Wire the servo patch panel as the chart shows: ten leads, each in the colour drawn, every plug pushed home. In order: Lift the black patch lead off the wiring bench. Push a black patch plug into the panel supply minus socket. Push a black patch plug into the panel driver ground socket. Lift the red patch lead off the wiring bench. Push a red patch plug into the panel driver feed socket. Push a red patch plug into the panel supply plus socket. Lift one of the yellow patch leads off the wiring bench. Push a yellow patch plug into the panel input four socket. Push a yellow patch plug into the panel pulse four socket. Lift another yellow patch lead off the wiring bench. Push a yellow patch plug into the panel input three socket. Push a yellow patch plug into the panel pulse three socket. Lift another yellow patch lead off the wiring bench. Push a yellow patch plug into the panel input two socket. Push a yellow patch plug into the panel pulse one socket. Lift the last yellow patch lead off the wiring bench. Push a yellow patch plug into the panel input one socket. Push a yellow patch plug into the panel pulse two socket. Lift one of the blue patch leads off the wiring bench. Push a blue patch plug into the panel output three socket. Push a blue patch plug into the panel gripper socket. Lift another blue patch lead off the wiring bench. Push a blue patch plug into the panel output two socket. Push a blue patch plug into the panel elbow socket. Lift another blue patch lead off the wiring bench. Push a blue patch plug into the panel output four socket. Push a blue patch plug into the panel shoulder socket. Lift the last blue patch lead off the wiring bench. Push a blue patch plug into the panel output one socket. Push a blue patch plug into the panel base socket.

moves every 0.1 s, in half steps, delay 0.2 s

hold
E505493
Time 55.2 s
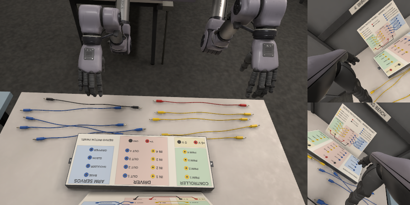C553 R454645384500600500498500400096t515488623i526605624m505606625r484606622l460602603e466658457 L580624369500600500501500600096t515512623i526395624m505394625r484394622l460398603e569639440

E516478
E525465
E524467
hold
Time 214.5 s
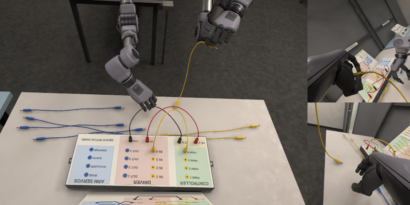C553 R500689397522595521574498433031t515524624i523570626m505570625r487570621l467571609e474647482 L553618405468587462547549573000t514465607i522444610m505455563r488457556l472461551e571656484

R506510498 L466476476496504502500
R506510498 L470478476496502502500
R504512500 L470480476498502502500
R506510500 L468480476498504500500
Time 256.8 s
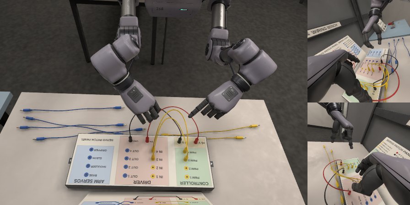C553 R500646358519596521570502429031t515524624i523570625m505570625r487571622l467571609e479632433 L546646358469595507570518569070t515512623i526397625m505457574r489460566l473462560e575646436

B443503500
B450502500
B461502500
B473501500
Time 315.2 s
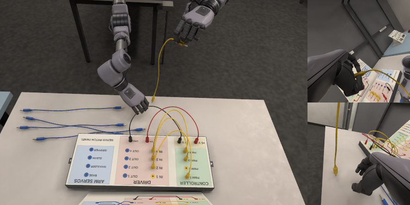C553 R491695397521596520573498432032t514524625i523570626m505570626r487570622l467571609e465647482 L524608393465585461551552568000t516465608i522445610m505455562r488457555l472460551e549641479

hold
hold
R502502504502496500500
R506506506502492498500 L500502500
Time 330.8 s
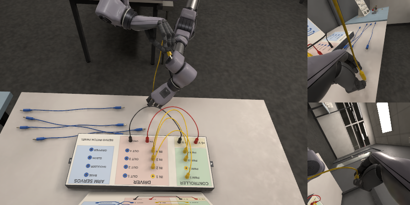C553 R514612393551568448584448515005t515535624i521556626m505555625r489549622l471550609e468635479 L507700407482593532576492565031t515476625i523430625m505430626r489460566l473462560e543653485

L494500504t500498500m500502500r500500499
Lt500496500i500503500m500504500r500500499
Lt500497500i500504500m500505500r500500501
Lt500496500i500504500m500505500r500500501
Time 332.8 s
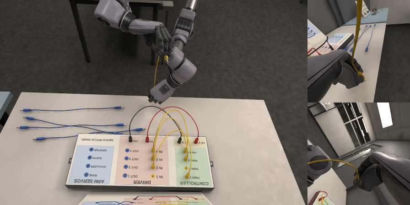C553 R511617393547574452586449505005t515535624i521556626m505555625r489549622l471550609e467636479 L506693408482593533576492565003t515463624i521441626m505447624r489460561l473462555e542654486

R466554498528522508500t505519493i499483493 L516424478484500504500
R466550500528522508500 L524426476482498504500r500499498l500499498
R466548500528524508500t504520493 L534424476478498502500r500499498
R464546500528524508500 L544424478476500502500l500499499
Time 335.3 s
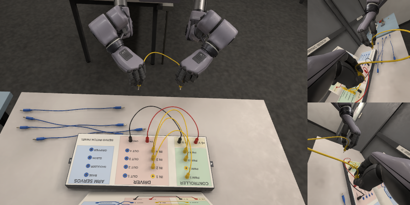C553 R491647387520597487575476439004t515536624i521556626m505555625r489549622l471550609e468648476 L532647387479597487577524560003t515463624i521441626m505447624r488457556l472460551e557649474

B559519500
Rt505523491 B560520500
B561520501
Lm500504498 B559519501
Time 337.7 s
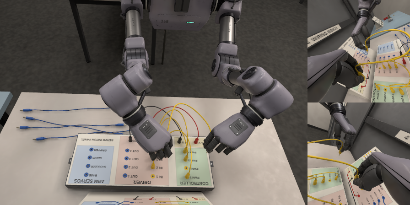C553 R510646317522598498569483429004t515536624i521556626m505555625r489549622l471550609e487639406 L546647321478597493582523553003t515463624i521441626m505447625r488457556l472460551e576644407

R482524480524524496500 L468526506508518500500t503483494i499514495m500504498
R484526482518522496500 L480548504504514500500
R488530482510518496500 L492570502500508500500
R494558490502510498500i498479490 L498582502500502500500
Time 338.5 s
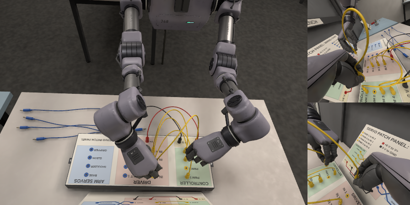C553 R505665312530594515549498413004t515536624i521556626m505555625r489549622l471550609e483630404 L538670323477597504590519540003t515463624i521441626m505447625r488457556l472460551e574643407

R500570512500500500500 L500556500
R500552510 L500544500t502482493i499512496m500508496
R500534508 L500528500
R500520504 L500518498
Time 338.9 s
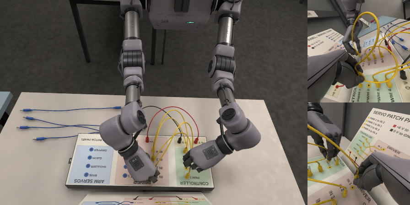C553 R505683315530594515549498413004t515536624i521556626m505555625r489549622l471550609e484643407 L538683323477597504590519540003t515463624i521442626m505448625r488457556l472460551e574647408

R500512502 L500510498
hold
hold
hold
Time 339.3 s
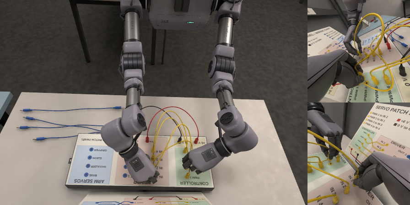C553 R505687316530594515549498413004t515536624i521556626m505555625r489549622l471550609e484647408 L538687323477597503589519540003t515463624i521441626m505448624r488457556l472460551e574648409

hold
hold
hold
R502502500 L502502500500500502500
R502504500500500502500 L504506500
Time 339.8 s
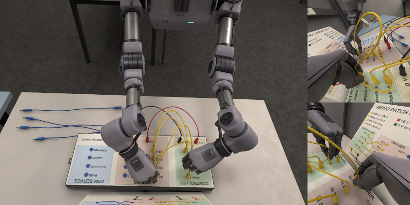C553 R505687316530594515549498413004t515536624i521556626m505555625r489549622l471550609e484647409 L538687323477597503589519540003t515463624i521441626m505448624r488457556l472460551e574648409

R502508500 L504508500498500502500
R500508500 L500508502
R500506500 L498508502
R500508500 L498508500
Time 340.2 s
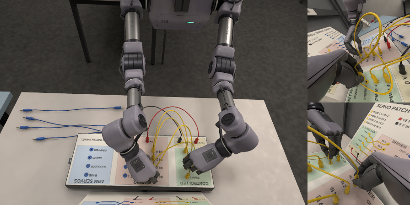C553 R505688316529594515549499413004t515536624i521556626m505555625r489549622l471550609e484647409 L538688323476597502589521540003t515463624i521441626m505448624r488457556l472460551e575649409

R500508500 L500506500
R500506500 L500506500
R500506500 L500508500
R500506500 L500506500
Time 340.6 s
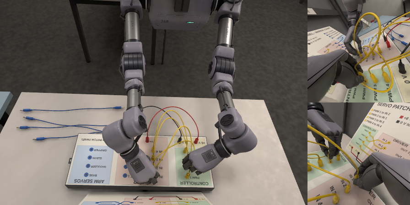C553 R505690316529594515549498413004t515536624i521556626m505555625r489549622l471550609e484647409 L538689323476597502589521540003t515463624i521441626m505448624r488457556l472460551e575650409

R500504502
Rt503524491 L500504502
hold
Lt502481493
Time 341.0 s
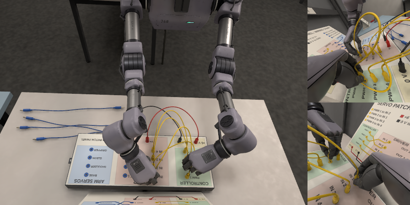C553 R505690315529594515549498413004t515536624i521556626m505555625r489549622l471550609e484647409 L538690323476597502589521540003t515463624i521441626m505448624r488457556l472460551e575650409

Lt502479492i499514495m500508496
R500504502t505529487i498477489m500495498 Lt504471487i499518493m500512493
R498506500t506530486 L500504502t504470485i498519492m500513492
R496506500i498476489 L502506502t504470485
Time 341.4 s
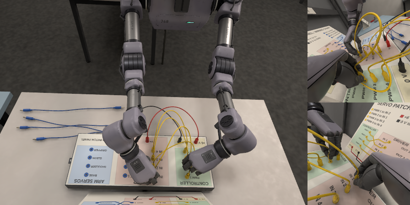C553 R505690315529594515549498413004t514536625i521556626m505555625r489549622l471550609e484647409 L538690323476597502589521540002t515462624i521441626m505448624r488457556l472460551e575650409

R496508502m500494497 L502508504
R496510502i498475488 L500510504
R496510504 L500510504
R496512506 L500512506
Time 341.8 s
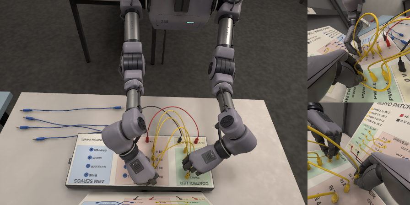C553 R505691315530594515549498413004t514537624i521557626m505555625r489549622l471550609e484647409 L538691323476597502589521540001t516461623i521441626m505448624r488457556l472460551e575651409

R496516508 L502516508
R496518508 L502518508
R496520510 L502518510
R498524512 L502520512
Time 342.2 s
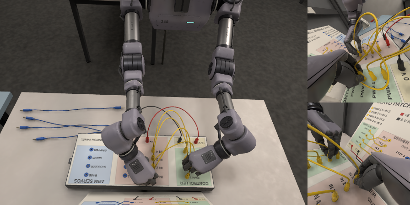C553 R504692315530594514549498413004t514537624i521557626m505555625r489549622l471550609e483648409 L538692323476597502589522540001t516461623i522440626m505448624r488457556l472460551e575651410

R498526512 L500524512
R498526512 L500526512
R498528514 L500526512
L500526512
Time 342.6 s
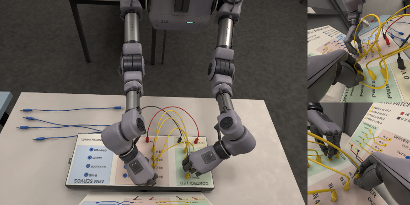C553 R504693315530594514549497413004t515537624i521557626m505555625r489549622l471550609e483650410 L539693323475597501589522540000t517459623i522440626m505449624r488457556l472460551e575653410

R498522514
hold
Rt506527487i498474487
hold
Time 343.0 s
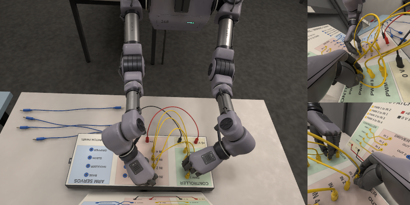C553 R504694315530594513549497413003t514537624i521557626m505555625r489549622l471550609e483650410 L539694323476597502589522540000t517458622i522439626m505455620r488457556l472460551e575653410

R498520512 L498514508
R498514510 L498510508
R498512508t503516494i499485494m500496498 L498508506t502477490i498520493m500504498l500500501
Rt500502500i500498500m500499500 Lt501490496i499512496m500496502r500502504l500501503
Rt500499500i500501500m500501500r500501500l500501500 Lt499506501i500501498m500486504r500501506l500501504
Lt499513502i500496499m500483504r500502508l501503506
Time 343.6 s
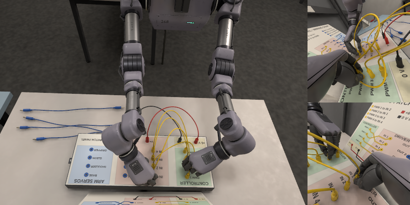C553 R504694315530594514549497413004t515537624i521557626m505555625r489549622l471550609e483649409 L539694323476597502589521540000t516457622i522439627m505455621r488457556l472460551e575652410

Ri500500499m500501499r500502500l500502500 Lt498515502i500498498m500480505r500502507l501502506
R500506506t500499500m500501500r500502500l500502500 Lm500481505r500501506
Rt500495500i500503499m500504500r500505500l499505500 Lt499504501m500486503r500500505
Rt500492500i501507499m500508500r499510500l498508500 Lm500496500l500499501
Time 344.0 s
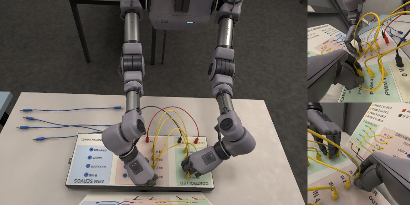C553 R504695316530594514549498413008t514536624i522560627m505557625r489550622l471551609e483649409 L539695324476597502589521540015t515468624i522434626m505441624r489460564l473463557e575652410

Rt501495500i501506498m500508499r499508500l498511500 Lt500499500i500500501m500504499
Ri500503499m500507500r499510500l499507500 Lm500506499
Ri500499500m500501500r499505500l499506500 Lr500500499
Rm500498501r499507500
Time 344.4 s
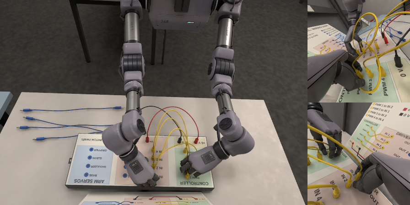C553 R504695316529594515549498413021t514529624i522566625m505565625r488558621l469559609e483649409 L539695324476597502589521540023t515472625i522435625m505431626r489460568l473462560e575653410

R500494500r500503500 L498496500r500500499
R498484498l500501500 L500486500r500500499
R496468496t500496501i500504500m500504500r500504500l499505500 L502468498t500503500i500497500m500497500
R494446496t500494501i500505500m500505500r500505500l499506500 L504446496t500505500i501495500m500495500r500499499
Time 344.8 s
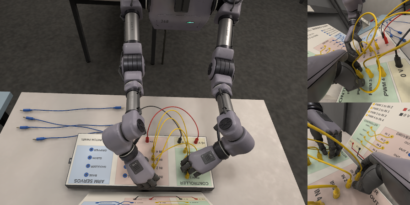C553 R504695316529594515549499413021t515529624i522565625m505566625r488565621l468565609e483649409 L539695324476597502589521540021t515471624i522435626m505435625r489460568l473462560e575652410

R490432496 L510430494t500505500
R482430496t500497500 L518428496
R480438498 L520438498
R484458500 L518460500
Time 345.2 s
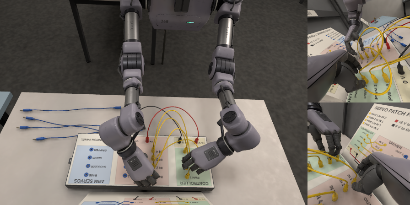C553 R503684316529594515549498413030t515525625i522569625m505569626r487570621l467570609e483647408 L540684324476597502589521540029t515475624i522431626m505431625r489460566l473462560e575650409

R490478500 L512478500
R496492500 L506492500
hold
hold
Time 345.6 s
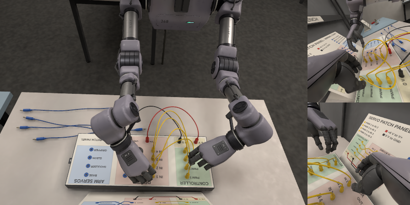C553 R499674315529594515549498413031t515523625i523570625m505570626r487570621l467571609e481643407 L544674323476597502589521540031t515476624i523430626m505430625r489459566l473462560e577648408

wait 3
Lt500503501i500495501m500498501r500501501
Lt500513502i501485502m500490502r500502511l500501504
Lt500525501i503473501m500477502r500495534l501501523
Lt501528499i503473498m500470500r498462552l496479545
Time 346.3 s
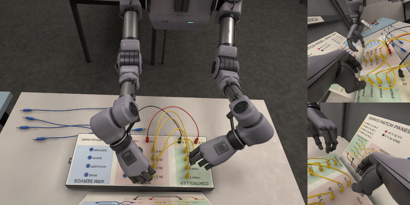C553 R499674315529594515549498413031t515523625i523570625m505570626r487570621l467571609e481643407 L544674323476597502589521540032t515477625i523429626m505430625r489460566l473462560e578648408

Lt501523497m500478499r495436542l489443540
Li501491498m500486498r495442519l487437518
Lt500506498r498473503l491459498
Lr499489498l497485494
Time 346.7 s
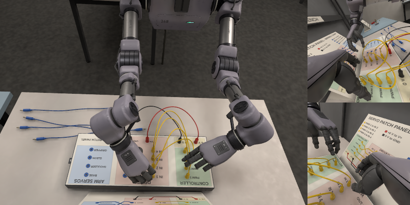C553 R499674315529594515549498413031t515523625i523570625m505570626r487570621l467571609e481643407 L544674323476597502589521540091t515507625i525401626m505400627r487427621l469441606e578648408

Ll499495498
R498494500 L500494500t500492501i499507501m500503499r500500499l501503502
R498486500 L500486500t500488502i499511502m500506500r501506500l501506503
R498470500 L500470498t500487501i499512501m500509500r501510500
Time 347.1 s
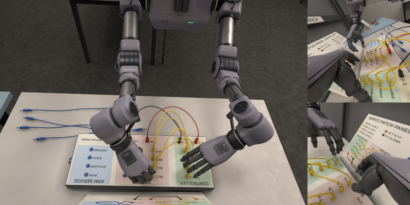C553 R499674315529594515549498413031t515523625i523570625m505570626r487570621l467571609e481643407 L544674323476597502589521540096t515512623i526395624m505394626r484396623l461400605e578648408

R498450500 L502450498t500489500i499511500m500510500r501510500l501506503
R498434498 L504434500t500489500i499511500m500511500r501511500l502507503
R498426500 L504426500t500489500i499510500m500511500r501511500l502509502
R496428502 L502428502t500489500i499510500m500511500r501511500l502510501
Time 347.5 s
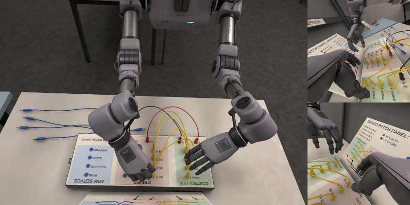C553 R499667316529594515549498413031t515523625i523570625m505570626r487570621l467571609e480641406 L544668323476597502589521540076t515498624i525409626m505404625r485405622l462406607e578645407

R496430504 L502432506t500489500i499511500m500511500r501510500l502509500
R498444506 L502444506t500490500i499511500m500511500r501510500l501507499
R498464504 L504462504t500492500i500505500m500511500r501511500l501507499
R500482502 L502480502t500498500i500504500m500505500r500505500l501503500
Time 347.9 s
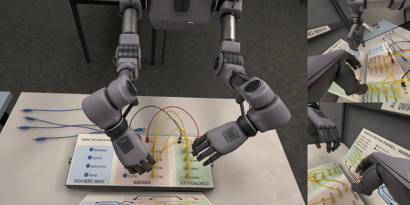C553 R498652316529594515549498413031t515523625i523570625m505570626r487570621l467571609e480633404 L544652324476597502589521540049t515484624i523422626m505418625r486418622l465420610e578639405

R500492502 Lt499498500m500505500r500505500l501504500
Lt500496499i500505499m500501499l501504500
Lt499500500i500501500m500501500l500501500
R500500500 Lt500499500i500501500m500501500l500502500
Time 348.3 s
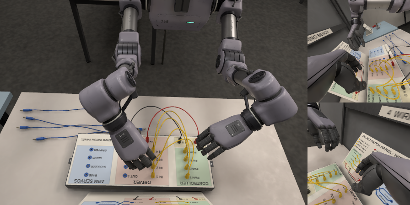C553 R498646316529594515549498413031t515523625i523570625m505570626r487570621l467571609e480630404 L545646324476597502589521540035t515478624i523429626m505428625r487428622l466426610e578636404

Rt500499500i500502500m500500499 Lt500494499i500503500m500503500
Rt500492501i501510502m500492495r500495498l500499500 Lt501486497i499507498m500505499
Rt500479501i502520502m500478477r501481486l503486495 Lt501485496i499507498m500505499
Rt501473500i503529499m500477462r502471467l506469480 Lt501489497
Rt500473497m500486462r501477456l506469462
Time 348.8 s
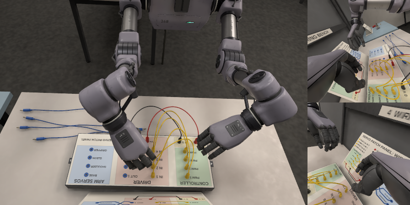C553 R498646316529594515549498413034t515521625i523573626m505568624r487569621l467571609e480630404 L545646324476597502589521540022t515470623i522434625m505431625r487430622l467429610e578636404

Rt500483497i501514497m500497476r500489465l503483461 Lt500498500
Rm500498490r500499479l500496475
Rm500499494l500501487
Ri500501500m500499496r500501495
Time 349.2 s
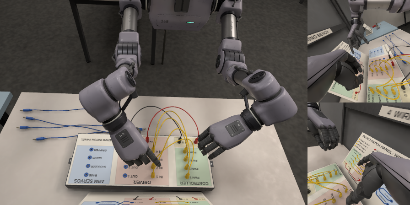C553 R498646316529594515549498413068t515491624i526602625m505545581r489540576l473536573e480630404 L545647324476597502589521540008t516460620i522439623m505435624r487430622l467429610e578636404

Rr500500498l500501497 Lt499515504i501494502m500497501r500502500l500502500
Lt499517504i501491502m500495501r500500499l500500499 B497496500
Ll500499500 B491489500
Lr500499500l500499500 B485482500
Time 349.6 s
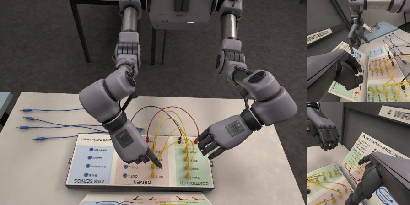C553 R498646316529594515549498413072t515488623i526605624m505544575r489540566l473537560e480630404 L545647324476597502589521540012t516462622i522437624m505434624r487430622l467429610e578636404

Li500499500 B480475500
B474467500
B469461500
B466457500
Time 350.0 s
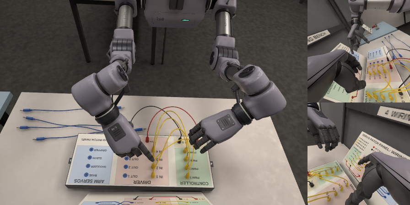C553 R491646322529594515549498413071t515488623i526605625m505544575r489540566l473538560e473630410 L538646330476597502589521540031t515476625i523430625m505430625r487430622l467429609e571636410

B463454499
B461451499
B459448500
B458448500
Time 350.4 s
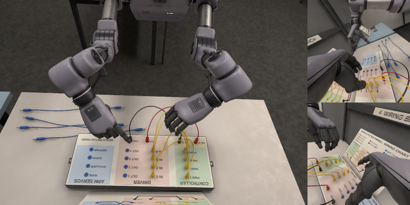C553 R472646338529594515549498413071t515488623i526605625m505544575r489540566l473538560e454630425 L519647345476597502589521540032t515476625i523430625m505430625r487430622l467429609e552636425

B458448500
L502500500 B460449500
B461451500
B464454500
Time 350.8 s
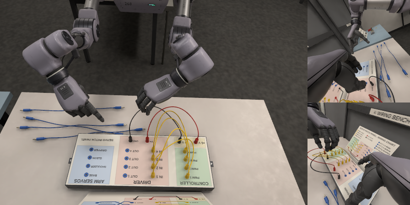C553 R449646357529594515549499413071t515488623i526605625m505544575r489540566l473538560e431630444 L496647364476597502589521540032t515476625i523430625m505430625r487430622l467429609e530636444

B467459500
B472465500
B476470499
B482477499
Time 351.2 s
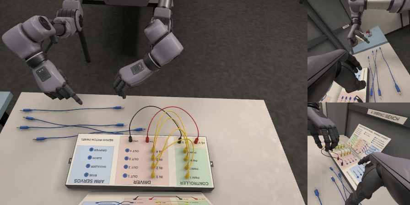C553 R429647373529594515549499413071t515488623i526605625m505544575r489540566l473538560e411630460 L476647381476597502589521540032t515476625i523430625m505430625r487430622l467429609e510636460

B487484500
B494492500
hold
hold
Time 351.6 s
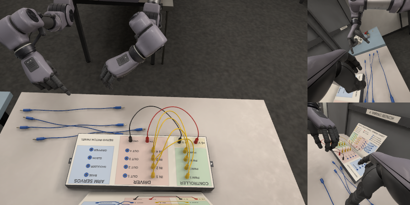C553 R418647382529594515549499413071t515488623i526605625m505544575r489540566l473538560e401630469 L465647389476597503589521540032t515476625i523430625m505430625r487430622l467429609e499636469

hold
hold
hold
R492504500500504502500t500507501i499494501 L500502500
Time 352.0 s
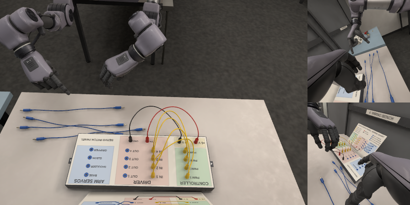C553 R418646382529594515549498413071t515488623i526605625m505544575r489540566l473538560e400630470 L465646389476597502589521540032t515476625i523430625m505430625r487430622l467429609e498636469

R482512498500508504500t500511501i499491501 L502506498502498500500
R468524500500516510500t500512501i499489501 L504514500504496500500
R454532500500524514500t500511498i499490499 L506520500504496500500
R442538505498528514500t500511493i499490494 L506526498504494498500
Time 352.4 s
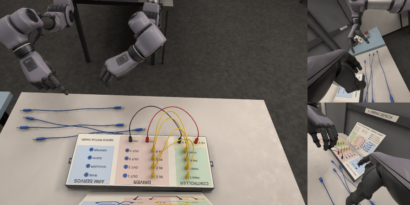C553 R416648382528595514546499411062t515494624i525599626m505544575r489540566l473538560e400632470 L465647389476597503589521540032t515476625i523430625m505430625r487430622l467429609e498636469

R434540507496530514500t500511488i499490489 L506530498506494498500
R430542511498532516500t500510487i499490487 L506530498506494500500
R428542515498534516500t500510491i499491490 L510532498506492500500
R428542521496534514500t500510496i499491495 L510536498506492498500
